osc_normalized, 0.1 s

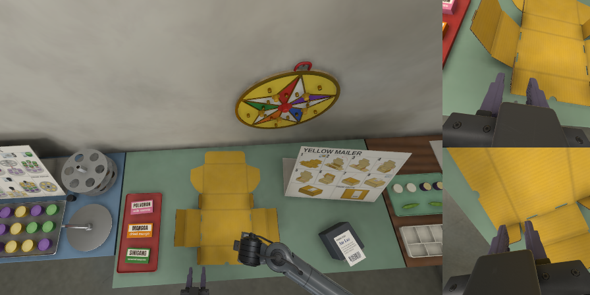R 161 -89 130, 0 0 -100, 98 -20 1, 28. L 70 90 117, 75 2 -66, 2 -100 0, 37. Base. Head 0 69. Camera 216 0 1031, 36 0 -93, 0 -100 0

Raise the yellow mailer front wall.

[-0.012, 0.032, -0.019, -0.002, 0.006, 0.103, 0.41, -0.002, -0.001, -0.057, 0.000, 0.000, 0.000, 0.27, 0.000, 0.000, 0.000, 0.000, 0.000]
